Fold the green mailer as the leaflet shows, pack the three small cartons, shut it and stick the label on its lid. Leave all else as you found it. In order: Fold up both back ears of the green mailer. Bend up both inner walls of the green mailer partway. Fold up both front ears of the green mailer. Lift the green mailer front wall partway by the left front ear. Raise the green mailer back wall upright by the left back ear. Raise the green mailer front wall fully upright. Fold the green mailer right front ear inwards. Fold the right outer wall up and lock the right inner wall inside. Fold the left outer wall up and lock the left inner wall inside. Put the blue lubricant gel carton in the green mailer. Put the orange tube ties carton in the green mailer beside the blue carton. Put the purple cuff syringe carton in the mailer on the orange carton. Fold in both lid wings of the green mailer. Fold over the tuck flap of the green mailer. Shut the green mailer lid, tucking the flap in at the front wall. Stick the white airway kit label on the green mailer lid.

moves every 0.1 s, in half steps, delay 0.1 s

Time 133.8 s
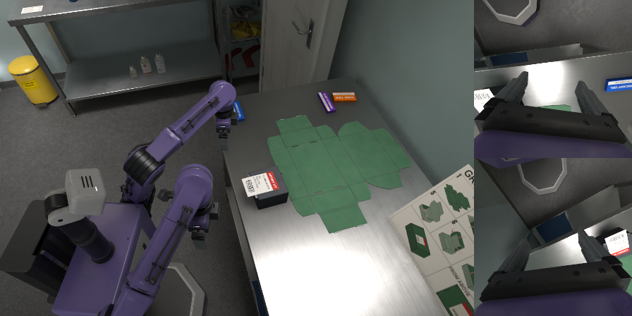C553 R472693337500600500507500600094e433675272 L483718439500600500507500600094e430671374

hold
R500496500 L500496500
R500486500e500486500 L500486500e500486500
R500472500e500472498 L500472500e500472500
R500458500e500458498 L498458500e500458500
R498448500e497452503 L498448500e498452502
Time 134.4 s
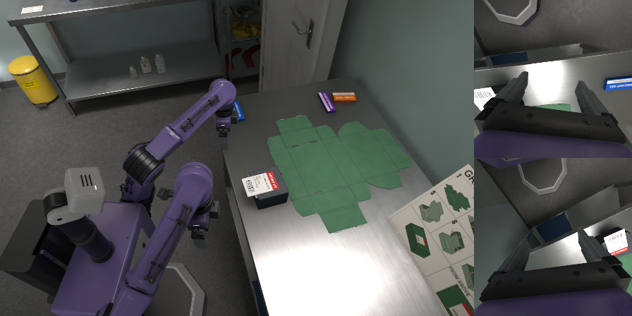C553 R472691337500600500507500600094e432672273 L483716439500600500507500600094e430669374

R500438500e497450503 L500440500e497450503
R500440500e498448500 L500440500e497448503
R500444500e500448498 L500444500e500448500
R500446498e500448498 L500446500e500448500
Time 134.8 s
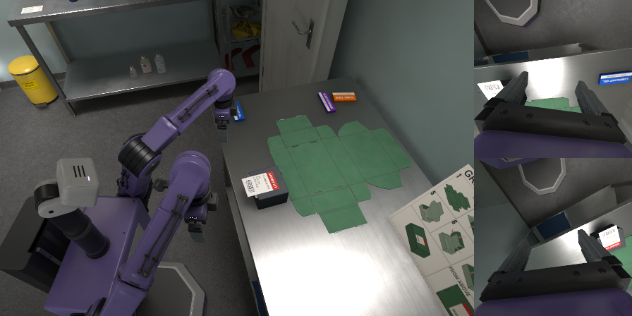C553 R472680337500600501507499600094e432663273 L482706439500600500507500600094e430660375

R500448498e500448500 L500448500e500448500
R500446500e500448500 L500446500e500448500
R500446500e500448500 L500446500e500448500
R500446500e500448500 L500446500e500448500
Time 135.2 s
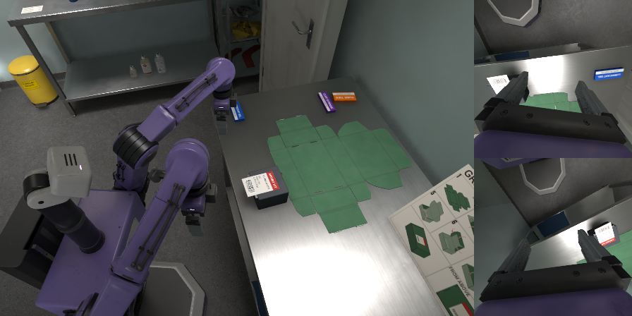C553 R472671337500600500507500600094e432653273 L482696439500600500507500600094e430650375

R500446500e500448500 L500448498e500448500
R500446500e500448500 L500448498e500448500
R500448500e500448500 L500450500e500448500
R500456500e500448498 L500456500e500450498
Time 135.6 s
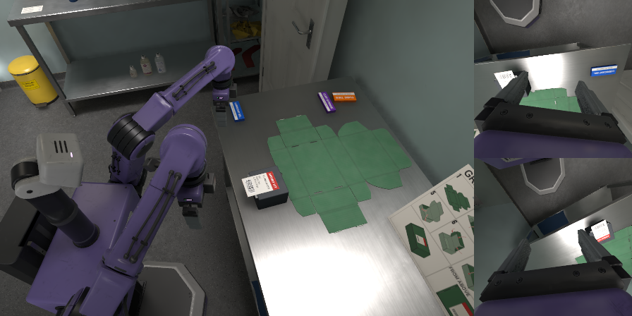C553 R472661337500600500507500600094e432643273 L483686439500600500507500600094e430640374

R500470500e503460497 L500468500e503460497
R500484500 Le500478498
hold
hold
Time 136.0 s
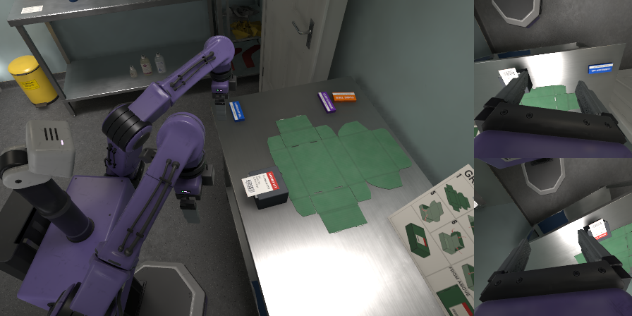C553 R472654337500600500507500600094e433636272 L483680439500600500507500600094e430632374

hold
R500498500
hold
hold
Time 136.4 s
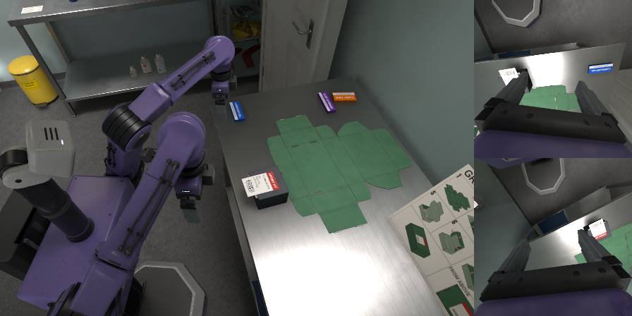C553 R472654337500600500507500600094e433636272 L483680439500600500507500600094e430632374

Le490494508
Le478486517
Le472484522
hold
hold
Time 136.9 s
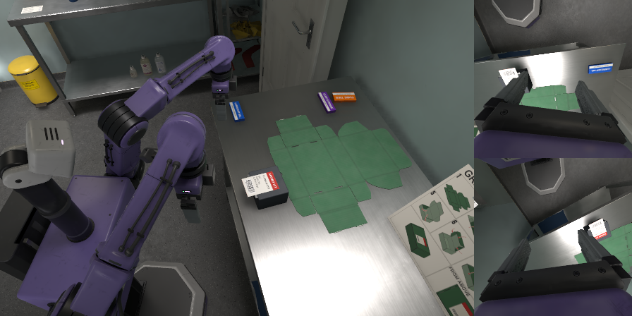C553 R472654337500600500507500600094e433635272 L483680439500600500507500600094e427631377

hold
hold
B500500502
B499500506
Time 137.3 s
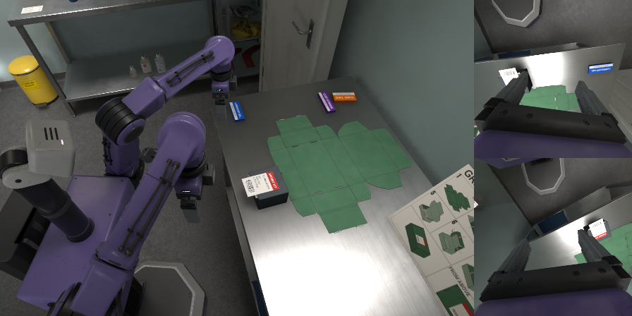C553 R472654337500600500507500600094e433636272 L483680439500600500507500600094e426630377

B498500514
B498500522
L497500503 B497500529
R500500502 B496500535
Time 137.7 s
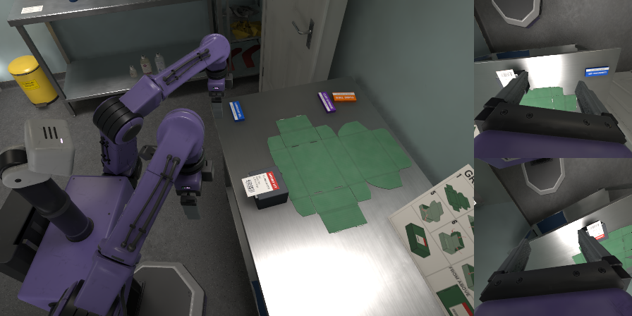C553 R471654340500600500503500600094e434636274 L478679443500600500504500600094e424630379

L498500502 B496500542
R498500502 B495500549
B494500554
B494500559
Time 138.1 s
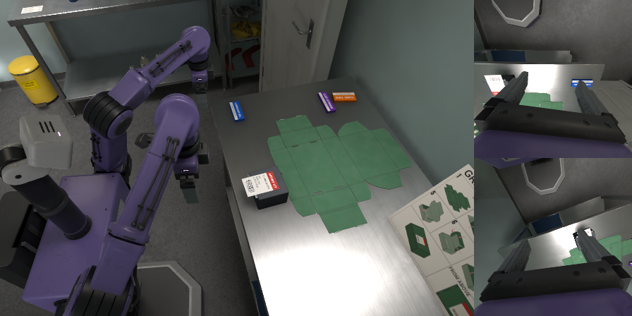C553 R468654351500600500491500600094e439636281 L462680454500600500491500600094e416630383

L496498501 B494500565
B493499570
B492499574
B492499577
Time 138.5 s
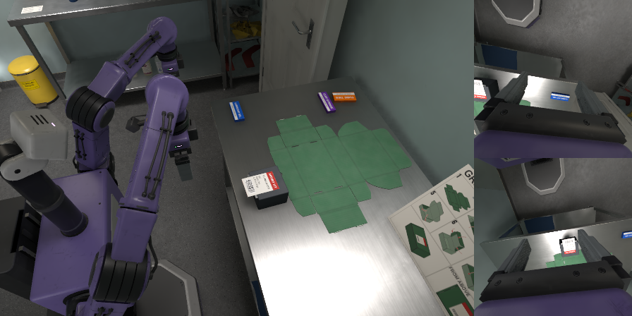C553 R460654367500600500473500596094e445636292 L435679466500600500473500596094e403630389

B491499580
B491499582
B491499584
R498498500 B491499585
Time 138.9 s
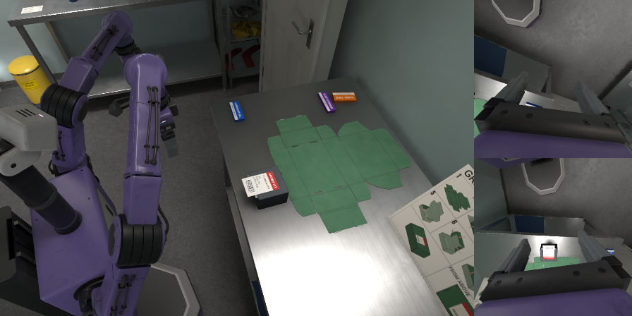C553 R446654384500600500451500587094e448636308 L398679475500600500451500587094e385630392

B491499586
B491499586
B491499585
B491499583
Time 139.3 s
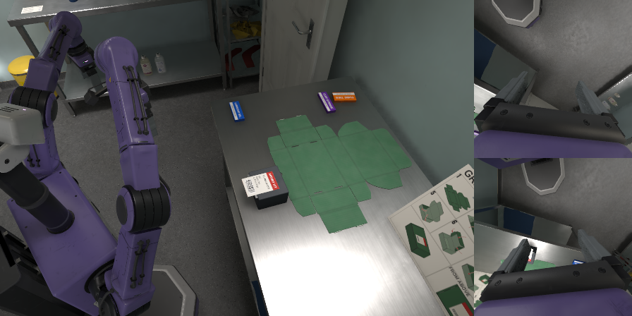C553 R426654398500600500430500572094e448636325 L357680474500600500430500572094e366630390

B492499581
B492499579
B492499576
B492499572
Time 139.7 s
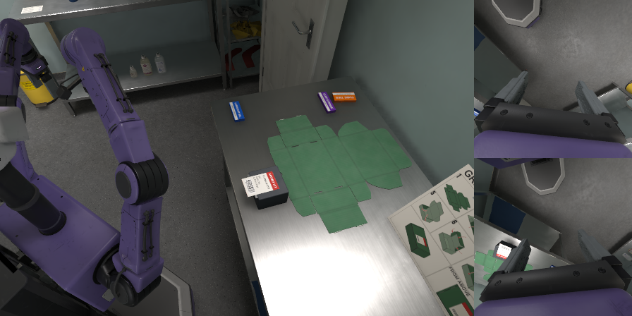C553 R405654406500600500415500553094e444636341 L320679463500600500415500553094e348630384

R500500498 B493499567
B494499562
L502500500 B494499557
B495499552
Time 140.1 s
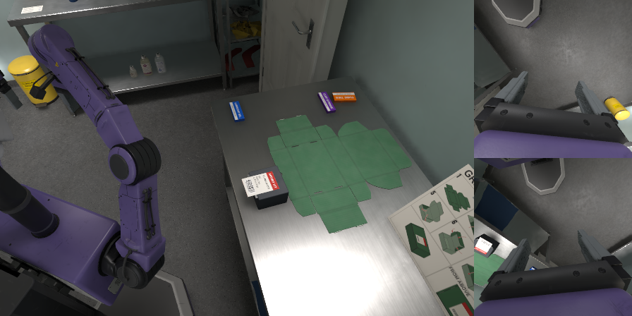C553 R386654409500600500406500535094e438636353 L291679447500600500406500535094e335630376

R502500500 L502500500 B496499546
B496499539
B496499533
B497499525
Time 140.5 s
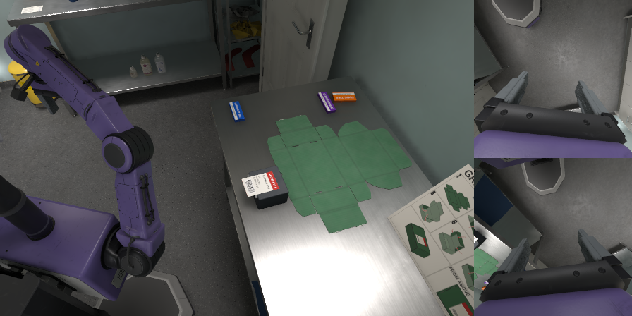C553 R373654409500600500402500521094e432636361 L274680433500600500402500521094e327630369

L502498500 B499499518
R504500501 L503500503 B499499511
B500499505
B503499496
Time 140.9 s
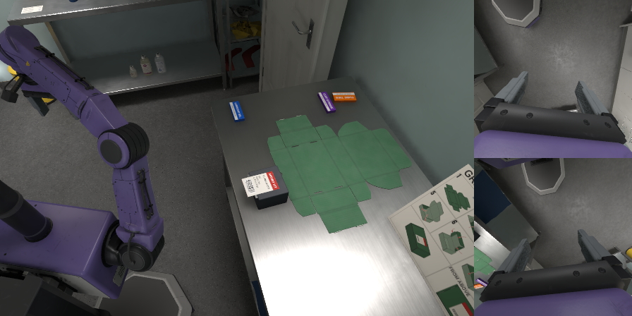C553 R368654408500600500401500515094e429636364 L267679427500600500401500515094e324630366

B508499487
B513499478
L505500505 B517499470
B522499463
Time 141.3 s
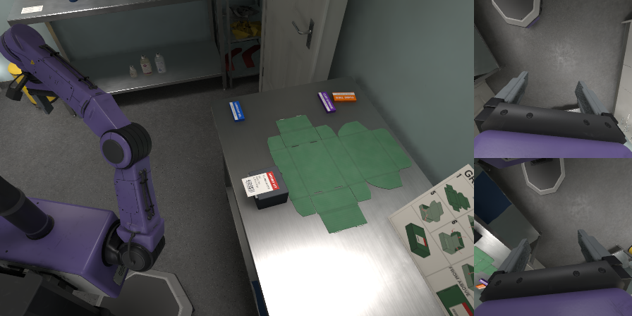C553 R372654410500600500402500519094e432636364 L272679433500600500402500519094e327630370

R504500501 B526499456
B530498450
L503500503 B533498442
B537498437
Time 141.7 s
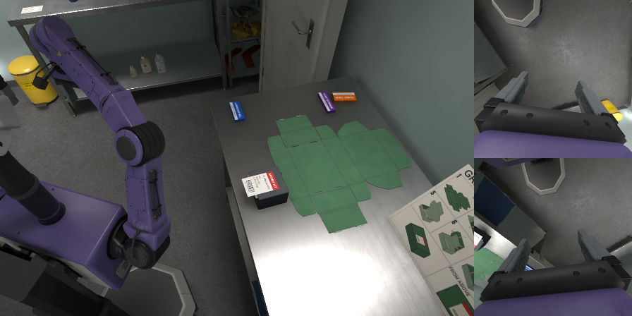C553 R388654420500600500406500533094e440635365 L292680456500600500406500533094e337630386

B539498432
B541497426
B543497422
B544497421
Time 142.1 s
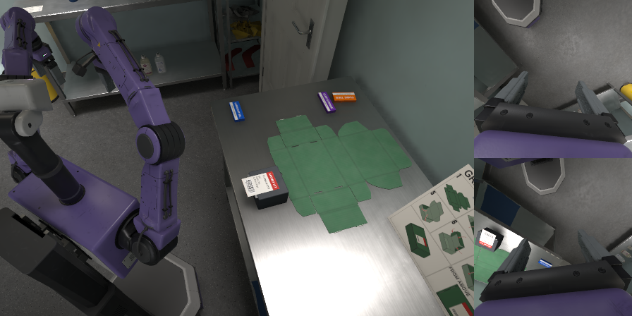C553 R413654429500600500414500552094e452635364 L327680486500600500415500552094e356630407

R504500499 B545497419
R502500498 L502498498 B545496418
B544496419
B542497423
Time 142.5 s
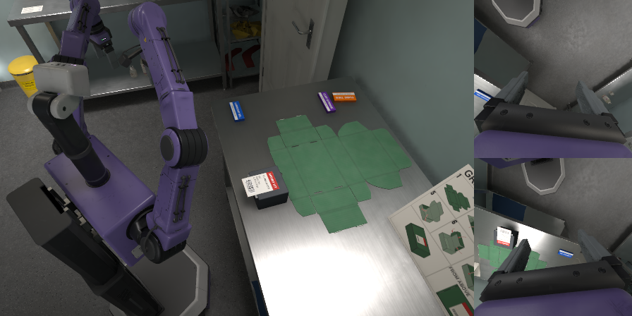C553 R444654433500600500430500571094e466636361 L374680509500600500430500571094e383630425

B541497427
B539497430
B536497434
B533498441
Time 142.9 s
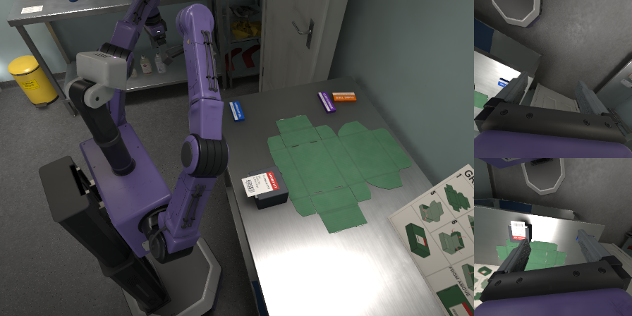C553 R473654430500600500448500585094e478636354 L422679519500600500448500585094e412630436

B529498449
B525498456
L494500499 B521499463
B517499472
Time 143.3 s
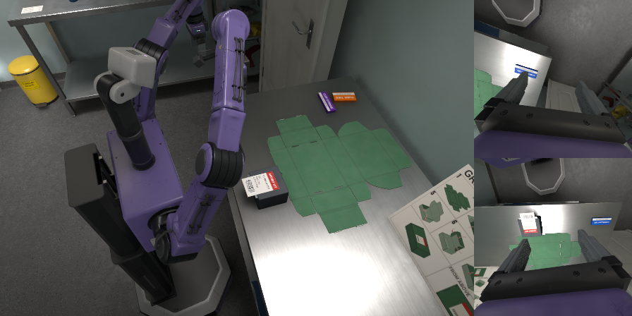C553 R493654423500600500463500593094e485636347 L459680520500600500463500593094e434630439

R496500501 L494500501 B512499480
B507499488
L494498501
R494498501
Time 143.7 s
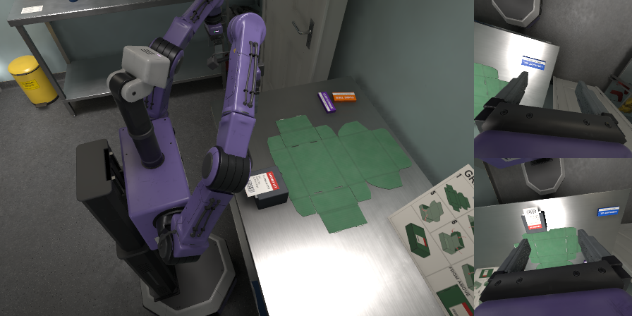C553 R501655420500600500469500595094e489636345 L473680519500600500469500595094e443630440

R496498501
hold
hold
hold
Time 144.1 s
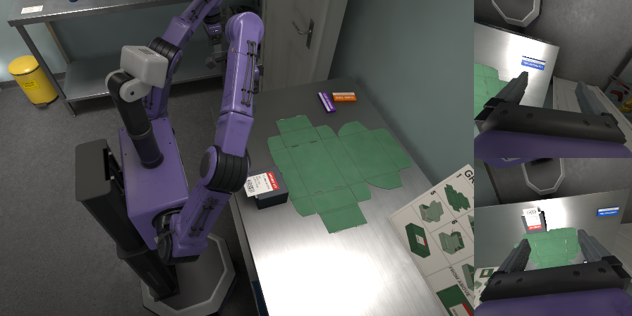C553 R500654420500600500469500595094e488636345 L471679519500600500469500595094e443630440

hold
hold
B500500500
R504502501
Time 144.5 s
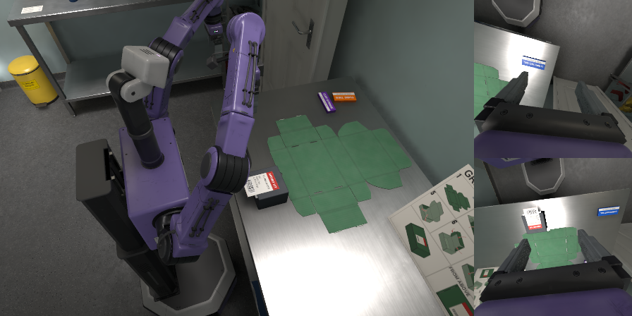C553 R501654420500600500469500595094e488636345 L472679519500600500469500595094e443630440

R516506502499504494500
R534512502499508487500
R556518505499514477500
R581524504497520469500
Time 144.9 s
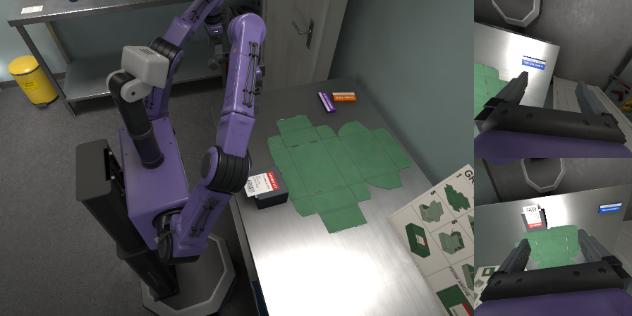C553 R504655420503600500471501596094e489636345 L472679518500600500469500595094e443630440

R606528504497524458500
R629530503497526450500e505504505
R648526499499528440500e505504505
R663518496499528432500e506506508
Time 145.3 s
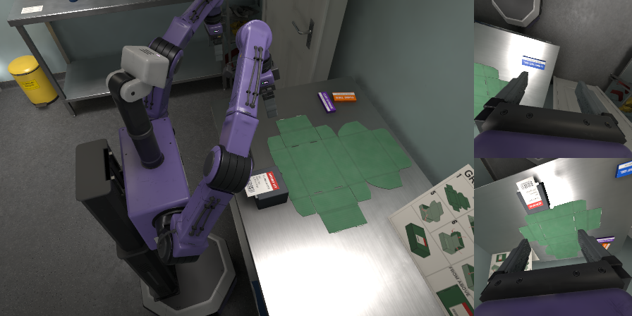C553 R521660421527596496486508599094e490637346 L472679519500600500469500595094e443630440

R672508492501524424500e510508509
R678496492500518420500e511510507
R678484493501512416500e513510507
R670474500501502414500e513510507
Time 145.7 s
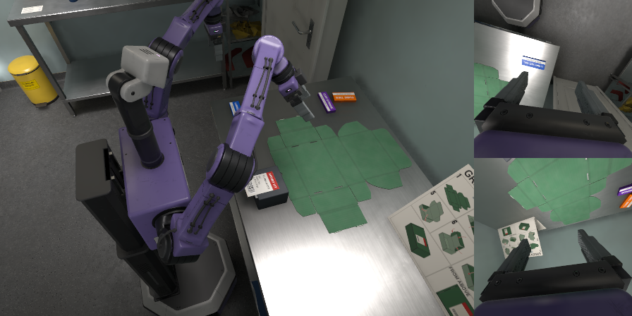C553 R552662420564576488506510599094e492638348 L472679519500600500469500595094e443630440

R655470511501488414500e513510507
R638474523498476420500e513512505
R617486537494464429500e513512507
R598508549487452442500e513512507
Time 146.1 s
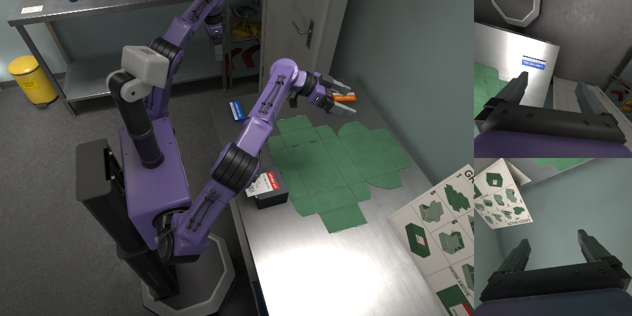C553 R582658421594533492507505600094e494640350 L472680519500600500469500595094e443630440

R577538557481442457500e513512505
R559570555478438472500e514512503
R548584540486442491500e514512501
R543586518498450510500e515510497
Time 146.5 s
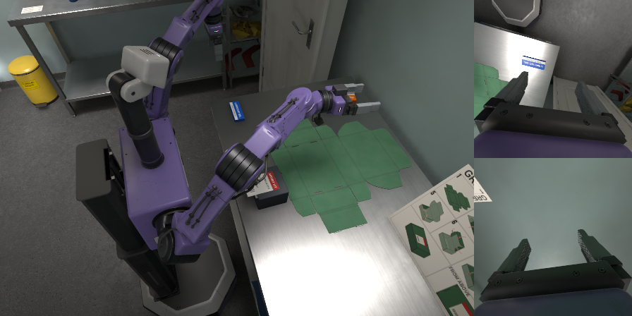C553 R598662431598504522478517596094e497643351 L472679519500600500469500595094e443630440

R542588497504460526500e518510494
R538598478504470536500e518510492
R532610460500478545500e516510493
R526618442495486550500e514510493
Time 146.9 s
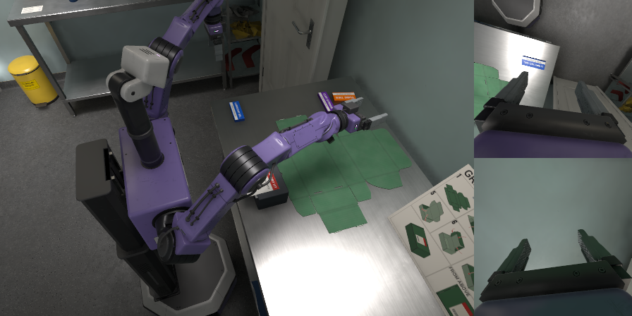C553 R605679432587514547451513586094e500645351 L472679519500600500469500595094e443630440

R521620425490496553500
R517616409486506552500
R511608400485514550500e509508498
R506598395483520547500e509506498
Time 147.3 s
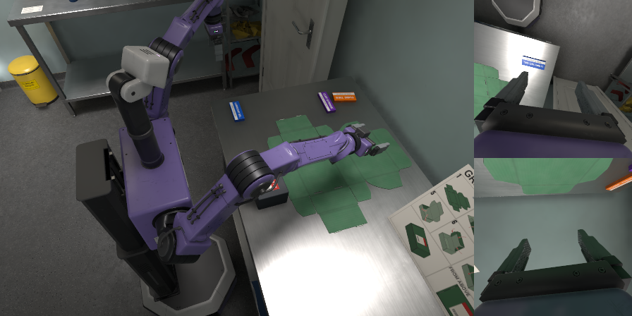C553 R610701419576543549445500584094e502647349 L472679519500600500469500595094e443630440

R504586392482524543500e509506498
R502572394483526539500e508506500
R498560401482526533500e506506499
R498546411484524525500
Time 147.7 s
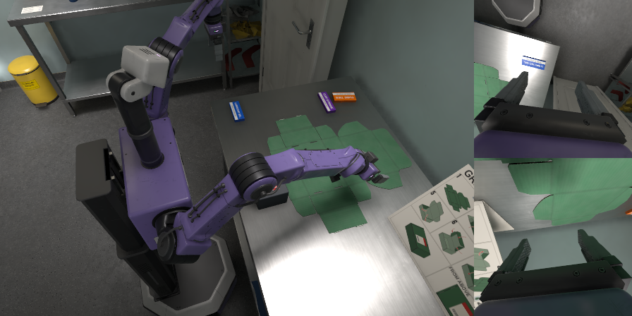C553 R611717400566567534458496590094e504648349 L472679519500600500469500595094e443630440

R497534425487520520500
R496524444491516514500
R496516462491512510500e502502500
R498508481e502502500
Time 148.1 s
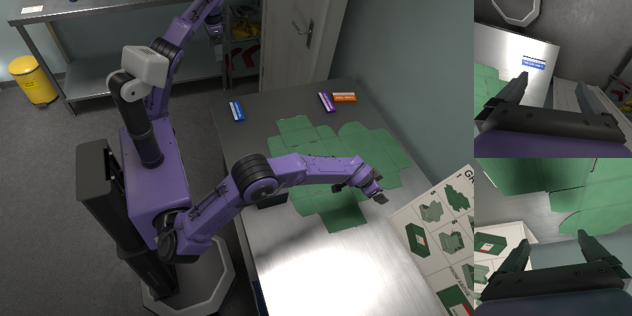C553 R610725385559578520470499595094e505649348 L472679518500600500469500595094e443630440

hold
hold
R500500500
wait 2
R500500500500500500460 L542518487502500492460
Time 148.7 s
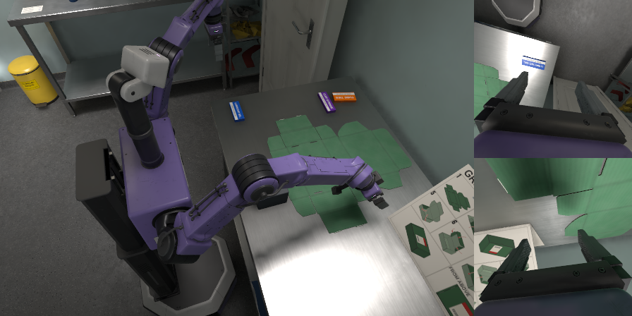C553 R610726383558580516473500596094e505649348 L472679519500600500469500595094e443630440

R500500500500500500460 L584536474503500486460
R500500500500500500460 L613548464506502483460
R500502500500500500460 L617550463506502481460
R500500500500500500460 L617550463506502481460e518512486
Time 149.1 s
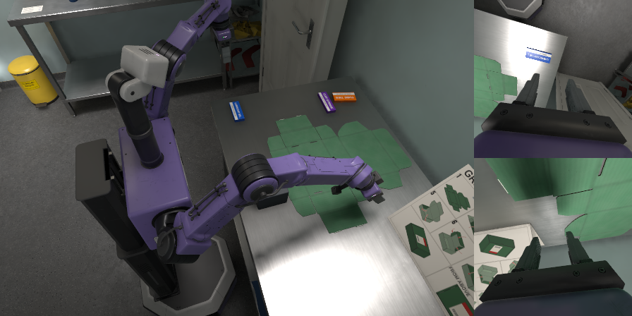C553 R610726383558580516473500596042e505649348 L484685515506600502470500595040e446631437

R500498500500500500485 L615550463504500481500e511506496
L615550463504500481500e510506500
L617550463505502479500e513504505
L619550464507502479500e511502517
